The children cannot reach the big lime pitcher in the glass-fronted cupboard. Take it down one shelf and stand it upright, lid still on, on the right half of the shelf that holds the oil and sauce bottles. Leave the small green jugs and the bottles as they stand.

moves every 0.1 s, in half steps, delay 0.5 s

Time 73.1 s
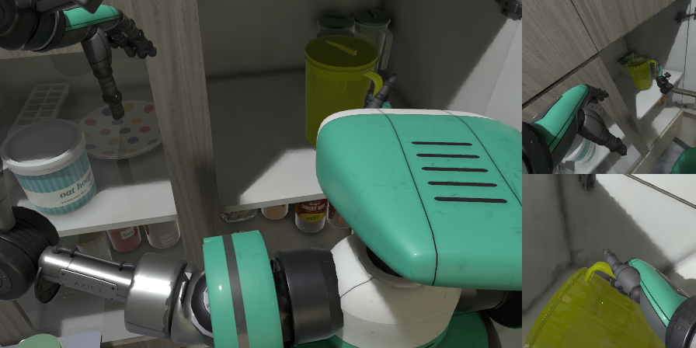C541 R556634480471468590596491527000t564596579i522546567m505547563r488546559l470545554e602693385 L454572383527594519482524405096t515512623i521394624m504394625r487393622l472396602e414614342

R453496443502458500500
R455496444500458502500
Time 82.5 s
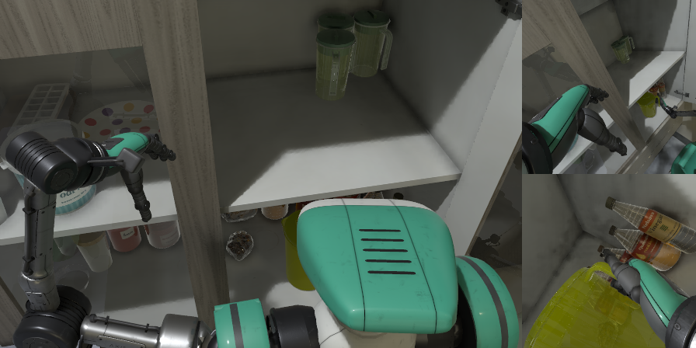C541 R551780482435468568574490566000t564596579i522545569m505546566r488545561l471544555e593750376 L454620382527594519482524405096t515512623i521394624m504394625r487393622l472396602e412661344

Ri500505501
R514504497
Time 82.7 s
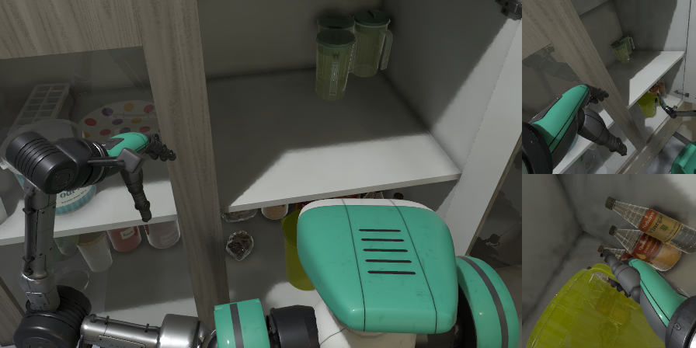C541 R551780482435467568574491566000t564596580i523559596m504561600r488556594l471551581e593750377 L454620382527594519482524405096t515512623i521394624m504394625r487393622l472396602e412661344

R532508494
R549512485
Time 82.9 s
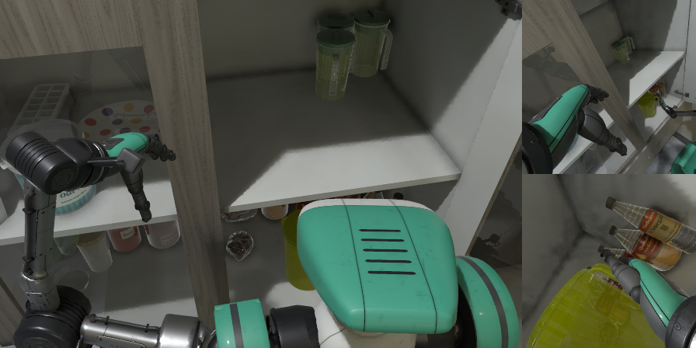C541 R551780482435468568574490566000t564596580i523574604m504577608r487573604l469565589e593750377 L454620382527594519482524405096t515512623i521394624m504394625r487393622l472396602e412661344

R561514475
R570514458
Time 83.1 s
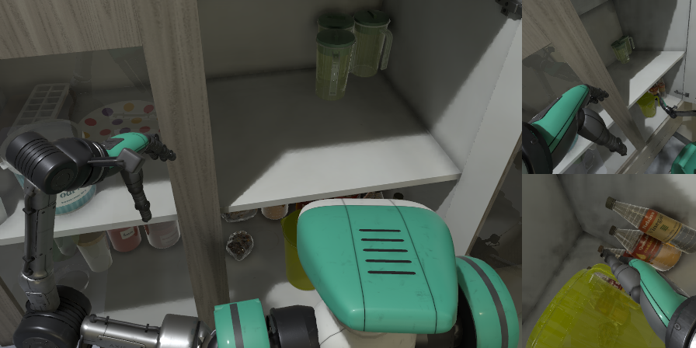C541 R551780482435468568574490566000t564596580i523579605m505582611r487576606l468567591e593750377 L454620382527594519482524405096t515512623i521394624m504394625r487393622l472396602e412661344

R571510442
R562504434
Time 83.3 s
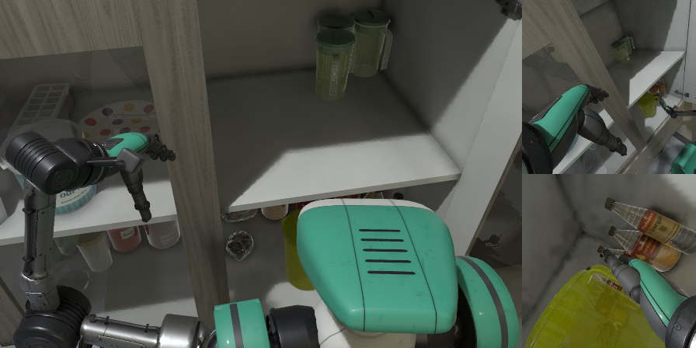C541 R552781482435468568574490566000t564596580i523580605m505584611r487578606l468568591e594750376 L454620382527594519482524405096t515512623i521394624m504394625r487393622l472396602e412661344

R551500437
R537500446
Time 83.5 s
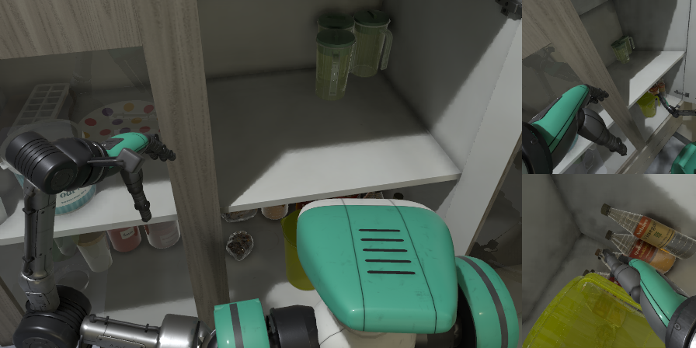C541 R558782480435468568574491566000t564596580i523580605m505584611r487578606l468568591e597750375 L454620382527594519482524405096t515512623i521394624m504394625r487393622l472396602e412661344

R524500457
R513500473
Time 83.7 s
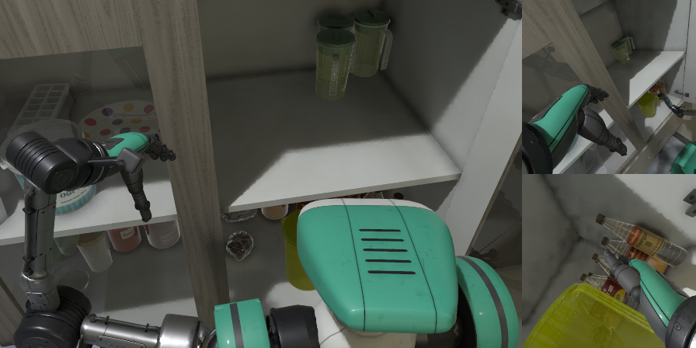C541 R565784475435468568574491566000t564596580i523580605m505584611r487578606l468568591e602750371 L454620382527594519482524405096t515512623i521394624m504394625r487393622l472396602e412661344

hold
hold
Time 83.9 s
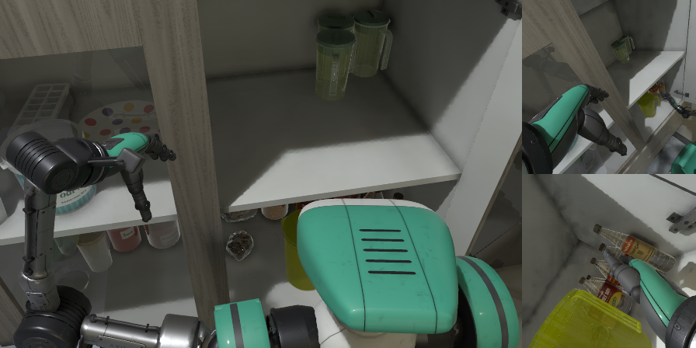C541 R571784468434468568574491567000t564596580i523580605m505584611r487578606l468568591e608750365 L454620382527594519482524405096t515512623i521394624m504394625r487393622l472396602e412661344

R500500500
hold
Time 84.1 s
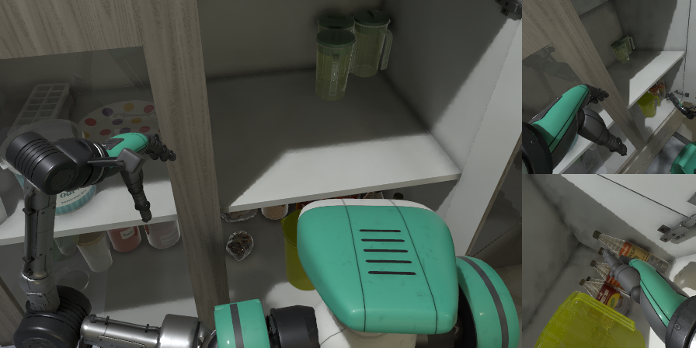C541 R575784463435468568574491566000t564596580i523580605m505584611r487578606l468568591e612750359 L454620382527594519482524405096t515512623i521394624m504394625r487393622l472396602e412661344

hold
hold
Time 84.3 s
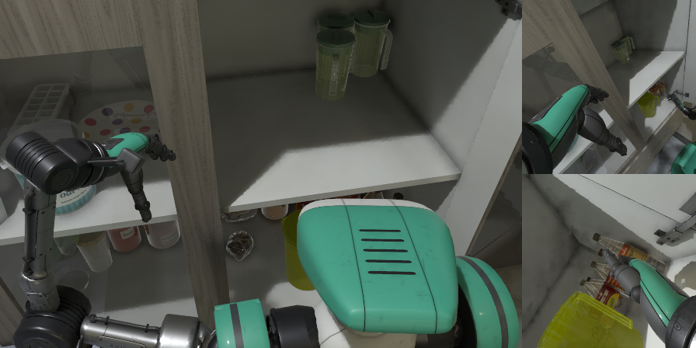C541 R576784460435468568574491566000t564596580i523580605m505584611r487578606l468568591e613749357 L454620382527594519482524405096t515512623i521394624m504394625r487393622l472396602e412661344

hold
hold
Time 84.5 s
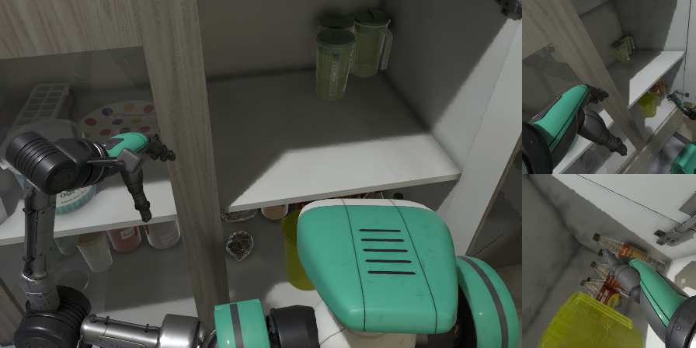C541 R576784460435468568574491566000t564596580i523580605m505584611r487578606l468568591e613749357 L454620382527594519482524405096t515512623i521394624m504394625r487393622l472396602e412661344

hold
hold
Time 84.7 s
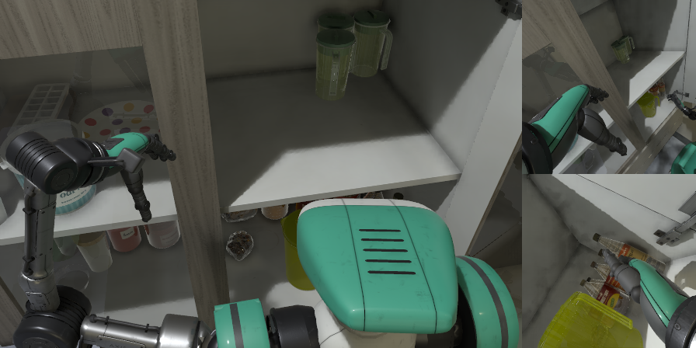C541 R576784460435468568574491566000t564596580i523580605m505584611r487578606l468568591e613749357 L454620382527594519482524405096t515512623i521394624m504394625r487393622l472396602e412661344

hold
hold
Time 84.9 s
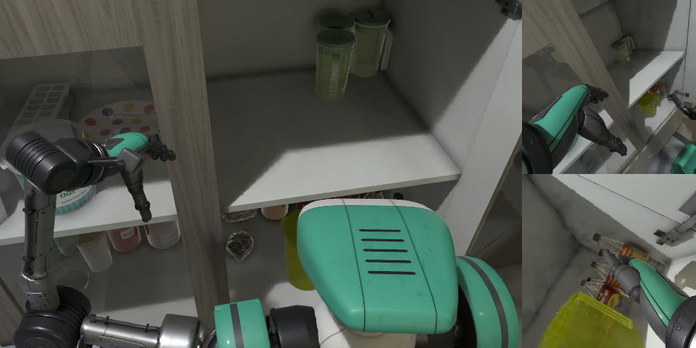C541 R576784460435468568574491566000t564596580i523580605m505584611r487578606l468568591e613749357 L454620382527594519482524405096t515512623i521394624m504394625r487393622l472396602e412661344

hold
hold
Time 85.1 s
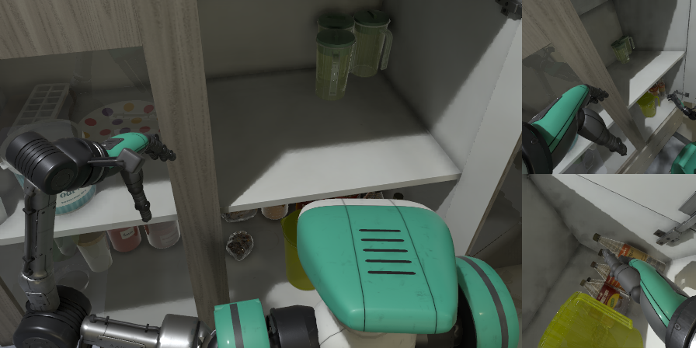C541 R576784460435468568574491566000t564596580i523580605m505584611r487578606l468568591e613749357 L454620382527594519482524405096t515512623i521394624m504394625r487393622l472396602e412661344

done
